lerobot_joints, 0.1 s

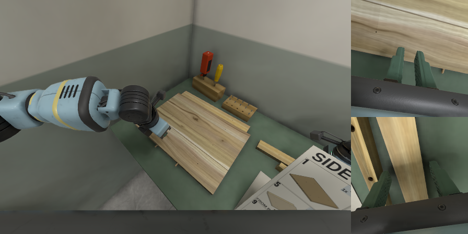R joints 127 94 -120 112 -94 75 149, 338 -505 27, -7 6 -100, 75 -65 -9, 63. L joints 110 32 -92 117 69 -74 46, 466 52 101, 25 -22 -94, -67 -75 0, 18. Torso joints 406. Base. Head 0 50. Camera 191 0 517, 64 0 -77, 0 -100 0
{"right_j1.pos": 127.0, "right_j2.pos": 94.1, "right_j3.pos": -120.1, "right_j4.pos": 112.1, "right_j5.pos": -93.9, "right_j6.pos": 74.9, "right_j7.pos": 149.2, "right_grip.pos": 57, "left_j1.pos": 110.4, "left_j2.pos": 31.8, "left_j3.pos": -92.2, "left_j4.pos": 116.9, "left_j5.pos": 69.0, "left_j6.pos": -73.5, "left_j7.pos": 45.9, "left_grip.pos": 16, "t1.pos": 405.9, "forward.pos": 0.0, "left.pos": 0.0, "turn_left.pos": 0.0, "pan.pos": -0.1, "tilt.pos": 50.1}

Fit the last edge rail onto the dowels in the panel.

{"right_j1.pos": 126.0, "right_j2.pos": 93.5, "right_j3.pos": -120.7, "right_j4.pos": 111.8, "right_j5.pos": -94.3, "right_j6.pos": 73.2, "right_j7.pos": 149.4, "right_grip.pos": 57, "left_j1.pos": 110.4, "left_j2.pos": 31.8, "left_j3.pos": -92.2, "left_j4.pos": 116.9, "left_j5.pos": 69.0, "left_j6.pos": -73.5, "left_j7.pos": 45.9, "left_grip.pos": 16, "t1.pos": 405.9, "forward.pos": 0.0, "left.pos": 0.0, "turn_left.pos": 0.0, "pan.pos": 0.0, "tilt.pos": 50.0}
